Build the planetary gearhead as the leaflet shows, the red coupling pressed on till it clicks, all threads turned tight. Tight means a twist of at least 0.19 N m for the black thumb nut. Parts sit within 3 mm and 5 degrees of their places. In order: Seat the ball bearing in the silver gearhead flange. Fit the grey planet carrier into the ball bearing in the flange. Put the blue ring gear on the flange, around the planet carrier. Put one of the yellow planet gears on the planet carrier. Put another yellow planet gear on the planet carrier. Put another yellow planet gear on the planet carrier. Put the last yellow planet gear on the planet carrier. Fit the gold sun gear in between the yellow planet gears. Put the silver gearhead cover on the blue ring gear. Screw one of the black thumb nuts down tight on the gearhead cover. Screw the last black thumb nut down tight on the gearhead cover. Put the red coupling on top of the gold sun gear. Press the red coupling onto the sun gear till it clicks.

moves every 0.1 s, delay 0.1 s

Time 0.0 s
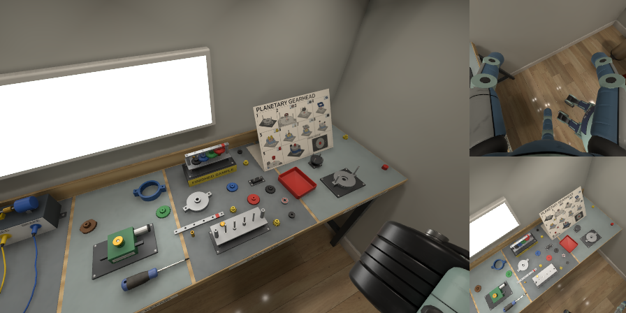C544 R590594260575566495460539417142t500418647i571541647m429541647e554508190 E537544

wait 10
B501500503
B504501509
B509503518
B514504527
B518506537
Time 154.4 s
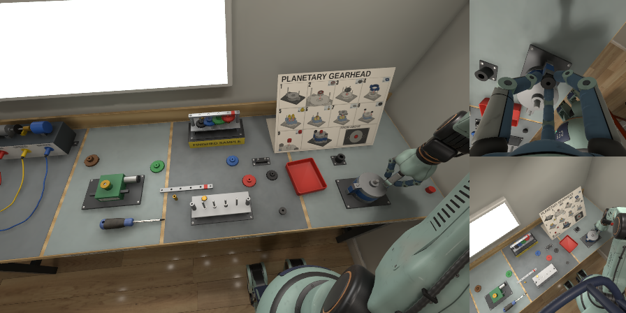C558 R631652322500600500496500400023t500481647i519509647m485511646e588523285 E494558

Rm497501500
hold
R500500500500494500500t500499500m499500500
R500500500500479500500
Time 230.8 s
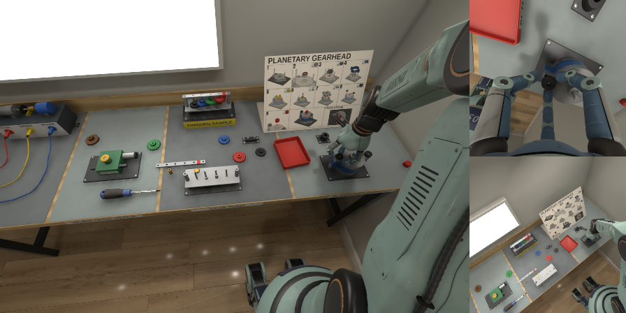C558 R595652346500600500599500510030t500477647i520512646m480512647e572524294 E494558

R500500500500443500500
R500500500500442500500
R500500500500442499500
R500500500500443499500
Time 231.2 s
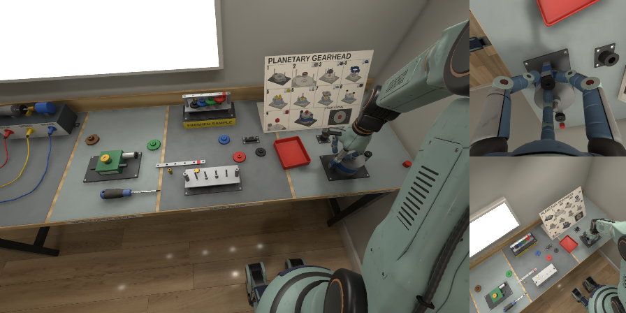C558 R595653346500600500557500582030t500477647i520512646m480512647e572524294 E494558

R500500500500442499500
R500500500499443499500
R500500500499443499500
R500500500500442499500
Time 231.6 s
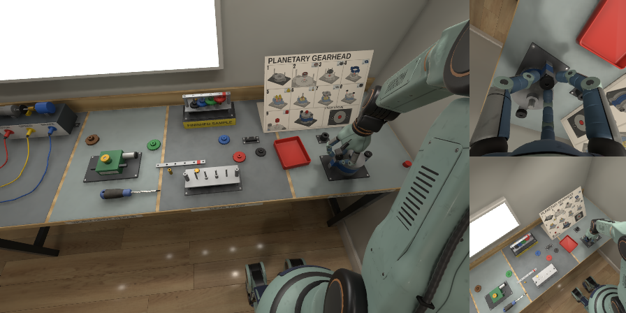C558 R595652346500600500473500596030t500477647i520512646m480512647e572524294 E494558

R500500500500443500500
R500500500499443499500
R500500500500442499500
R500500500500443499500
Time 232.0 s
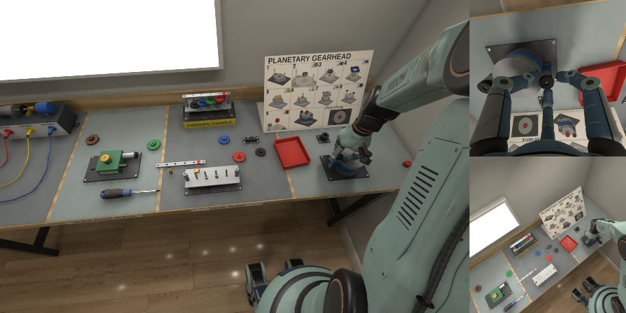C558 R595653346500600500409500541030t500477647i520512646m480512647e572524294 E494558

R500500500500442499500
R500500500500444500500
R500500500499450500500
R500500500500459499500t500505500i497497501m504497500
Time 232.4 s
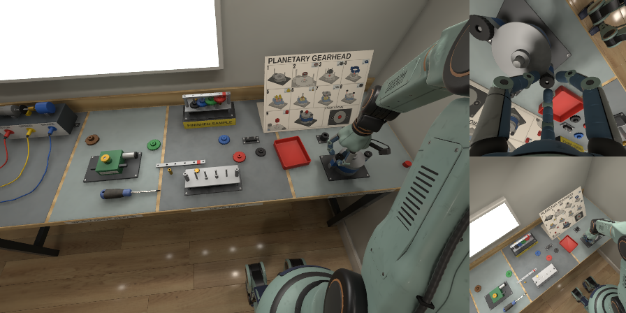C558 R595652346500600500410500457030t500477647i520512646m480512647e572524294 E494558

R500500500500476499500
R500500500500493500500t500505500i496497500m504497500
Rt500501500i495497500m504497500
Rt500500499i499499499m504498500
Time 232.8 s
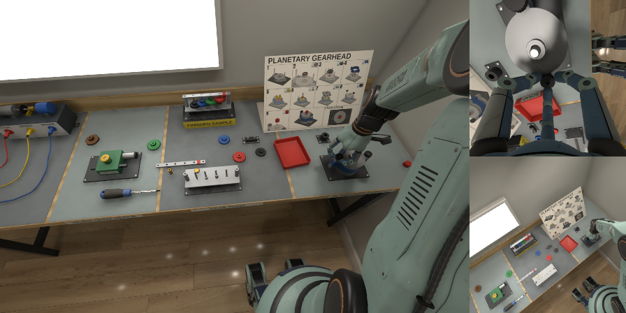C558 R596652346500600500433500426023t500480647i517510647m483510647e572524294 E494558

Rm505498500
Rt500507497i492495496m506497497
Rt500517493i480489489m516491489
Rt500520491i475486485m521488485
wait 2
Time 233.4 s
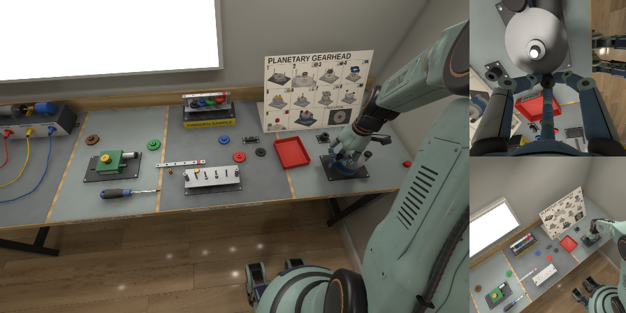C558 R596653346500600500433500426018t500482646i516509646m487508646e572524294 E494558

R500499500500521500500
R500499500500543500500
R500500500500551501500t500519490i475486484m522487485
R500499499500551501500t500522488i473484481m525485482
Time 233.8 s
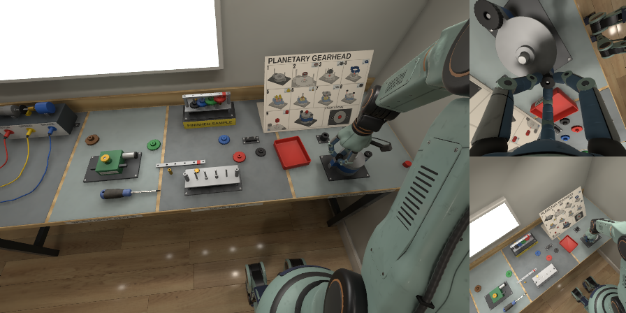C558 R596653346500600500409500459018t500482646i516509646m487508646e572524294 E494558

R500499499500551501500t500524487i470483479m527484480
R499500499500551500500t500525486i470482478m529483478
R499499499500551500500
R499499499500552501500
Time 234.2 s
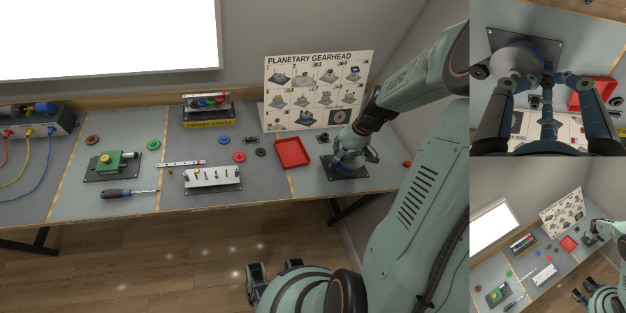C558 R596653346500600500406500535017t500482646i514509646m486507646e572524294 E494558

R499499499500551501500
R499499499500552501500
R499499499501552501500
R499499499501549501500
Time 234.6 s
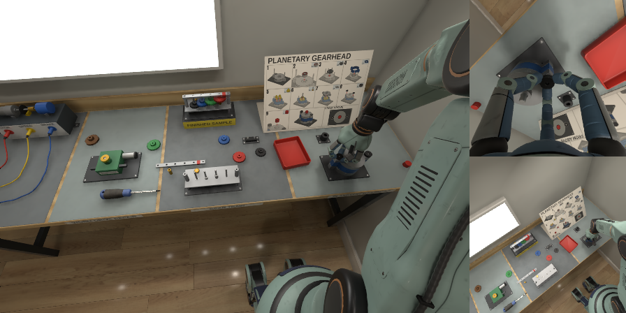C558 R596653346500600500458500591017t500482646i514509646m486507646e572524294 E494558

R498499499500540501500
R498499499500531500500
R498499499500527500500
R498499500500524501500
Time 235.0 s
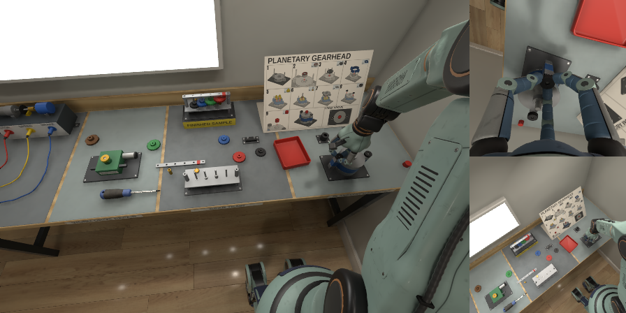C558 R596653346500600500514500599017t500483646i514509646m486508646e572524294 E494558

R498499500500518501500m530483476
R498499500500512500500
R498499500500509500500
R498499500500508500500
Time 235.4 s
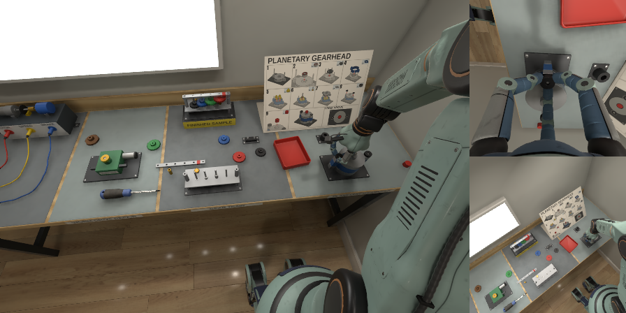C558 R596653346500600500538500593017t500483646i515509646m486508646e572524294 E494558

R498499500500508500500
R497499500500508500500
R498499500500508501500
R498499500500508501500
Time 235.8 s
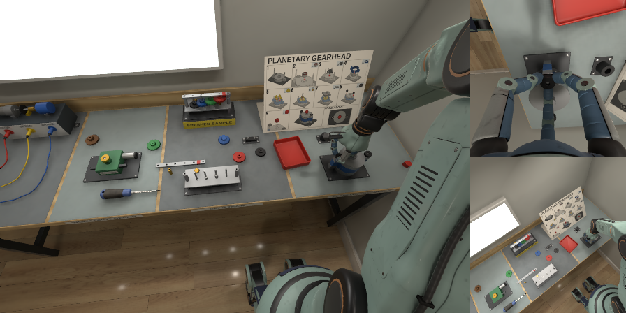C558 R596653346500600500549500587017t500483646i515508646m487509646e572524294 E494558

R497499500500509500500
R499500500500498500500m528480476
hold
hold
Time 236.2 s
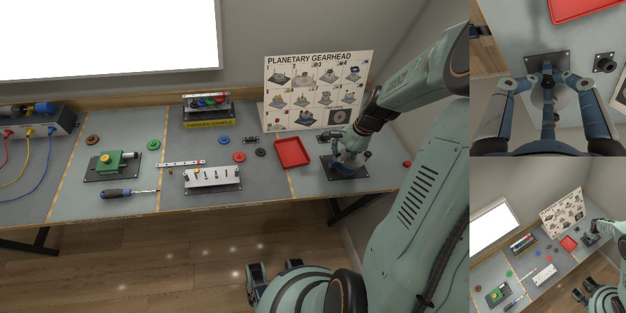C558 R596653346500600500553501585017t500483646i515509646m487508646e572524295 E494558

hold
hold
R499500500500512500500
R499500500500523500500
R499500500500517500500
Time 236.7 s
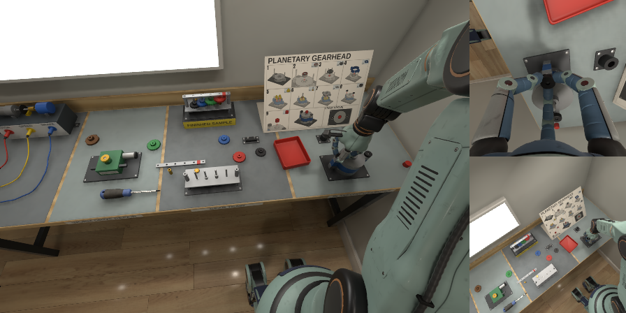C558 R596653346500600500562501578017t500483646i516508647m487509646e572524295 E494558

Ri468484477m528480477
hold
hold
hold
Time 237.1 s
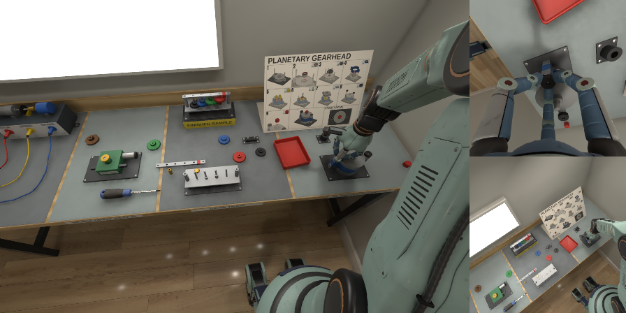C558 R596653346500600500570501571017t500483646i516508647m487509646e572524295 E494558

R499500500500513500500
R499500500500523500500
R499499500500517500500i468485477m527479477
hold
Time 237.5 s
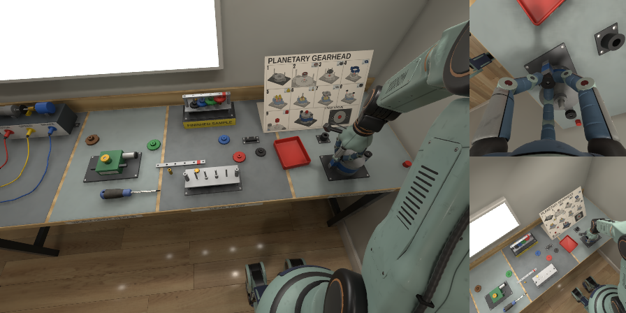C558 R596653345500600499583501556017t500483646i516508647m488509646e572524295 E494558

R499500501
hold
Ri467486477m526478477
hold
hold
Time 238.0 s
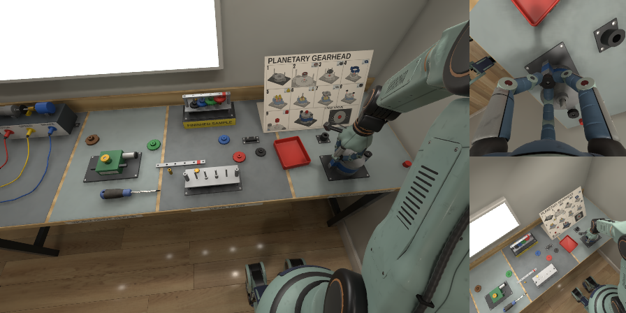C558 R596653345500600499584501554017t500483646i516508647m487509646e572524295 E494558

R499500500500513500500
R499500500500523500500
R499499501500517500500
hold
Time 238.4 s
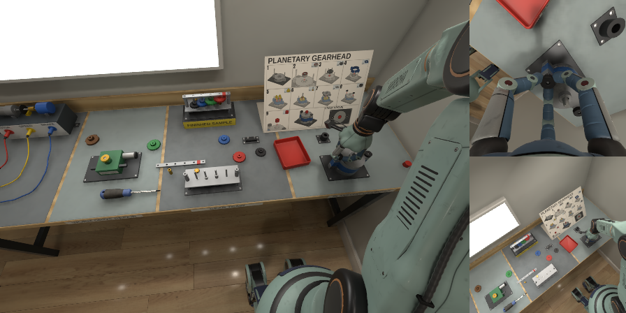C558 R596653345500600499592501539017t500483646i516508647m487509646e572524295 E494558

hold
Ri466487477m526478477
hold
hold
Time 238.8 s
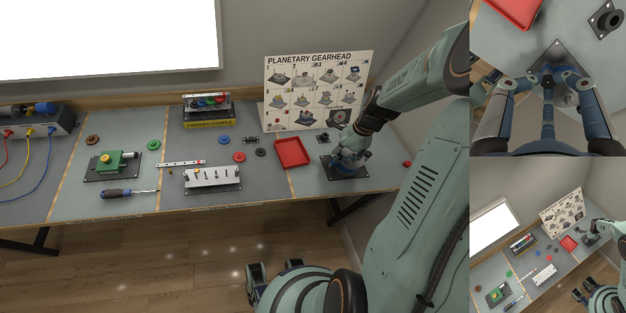C558 R596653345500600499594501534017t500483646i516508647m487509646e572524295 E494558

R499500501500513500500
R499500501500524500500
R500499501500518500500
hold
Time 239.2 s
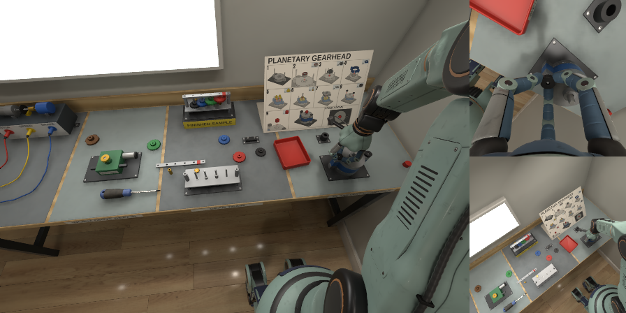C558 R596653345500600499599501517017t500483646i516508647m487509646e572524295 E494558

Ri466488477m525476477
hold
hold
Rt500513494i481493490m515488490
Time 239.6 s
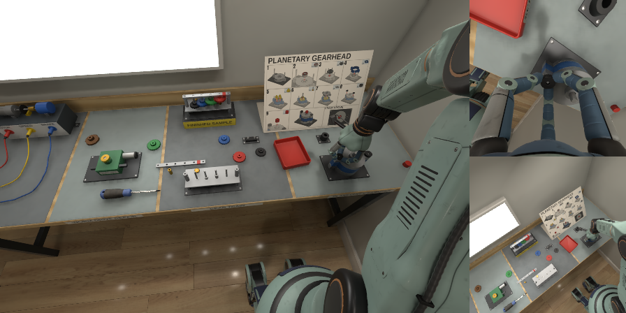C558 R596653345500600499599501512017t500483646i516508647m487509646e572524295 E494558

R500498501t500501500i500499500m501500500
R500497501t500498500i502501500m499501500
R500497501t500496500i503502500m497502500
Rt500496499i503502499m497501499
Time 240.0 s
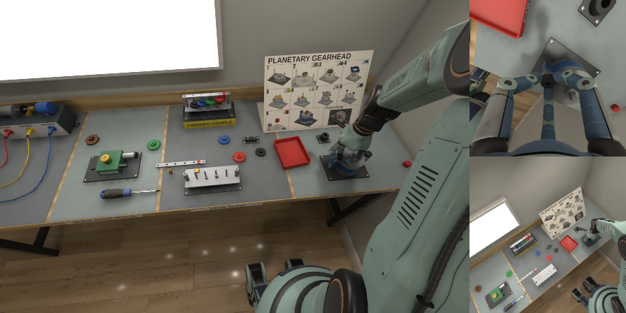C558 R596652345500600499599501512022t500481647i518509647m486510647e572524294 E494558

hold
Rt500499500i502501500m498501500
Rm498501500
R500498500i500501500m498500500
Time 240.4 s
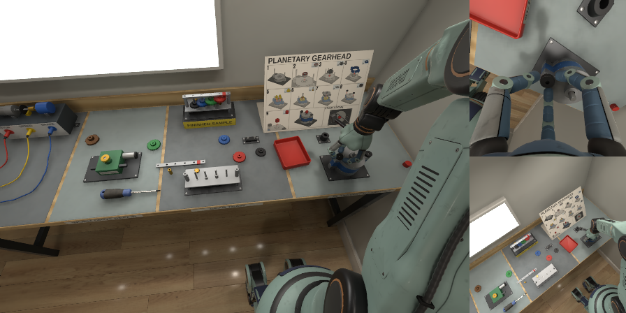C558 R596652346500600499599500511028t500477646i521511647m483512646e572524294 E494558

R500488500m498500500
R501476500501500500500m498500501
R506466500503500499500t500499500
R514462499505500496500
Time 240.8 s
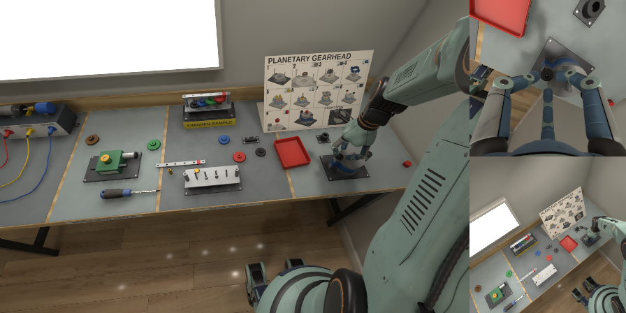C558 R597645346500600501599500512030t500477646i520512647m480512646e571521291 E494558

R527474499513501489500
R538491500521501482500
R541500500526500480500
R540504501527500481500
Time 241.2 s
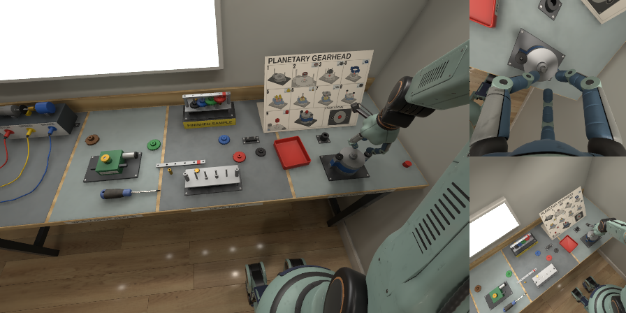C558 R610636347519595524597479508031t500476646i520512647m480512647e568514280 E494558

R544507501525501481500
R551509501521501482500
R558509500512502485500
R558510502502503492500
